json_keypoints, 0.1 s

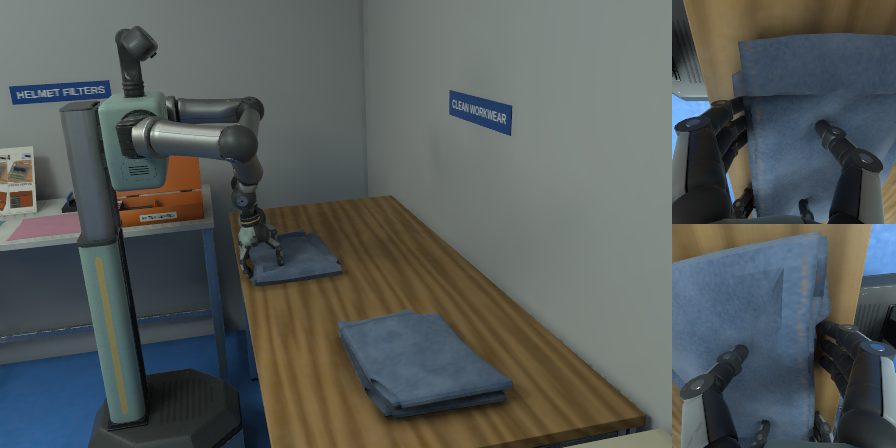R 388 -219 827, 18 -1 -98, -98 2 -18, 84, tips 0 -52 145, 23 49 146, 0 50 147, -23 50 147. L 394 -48 826, 16 0 -99, 99 -2 16, 75, tips 0 46 146, 23 -49 147, 0 -47 147, -23 -49 147. Base. Camera 257 -2025 1558, 19 93 -32, 98 -22 -5
{"right": {"points": [366.9, -218.0, 944.9, 439.4, -219.6, 836.2, 337.6, -217.7, 817.6], "thumb": [0.0, -51.7, 144.6], "index": [23.0, 49.5, 146.5], "middle": [0.0, 49.5, 146.6], "ring": [-23.0, 49.9, 146.8]}, "left": {"points": [374.4, -47.7, 944.5, 441.2, -48.5, 834.0, 347.0, -46.8, 818.3], "thumb": [0.0, 46.3, 145.6], "index": [23.0, -48.9, 147.2], "middle": [0.0, -46.9, 147.3], "ring": [-23.0, -48.8, 147.1]}, "base": [0.0, 0.0, 0.000]}

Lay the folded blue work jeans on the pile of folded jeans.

{"right": {"points": [368.6, -217.3, 943.9, 438.7, -219.0, 835.2, 343.5, -217.7, 817.0], "thumb": [0.0, -49.2, 144.6], "index": [23.0, 45.0, 146.5], "middle": [0.0, 45.1, 146.6], "ring": [-23.0, 45.0, 146.8]}, "left": {"points": [375.5, -47.7, 942.4, 433.0, -48.1, 830.9, 361.0, -46.8, 817.8], "thumb": [0.0, 30.1, 143.5], "index": [23.0, -39.0, 146.4], "middle": [0.0, -38.8, 146.7], "ring": [-23.0, -38.9, 146.3]}}
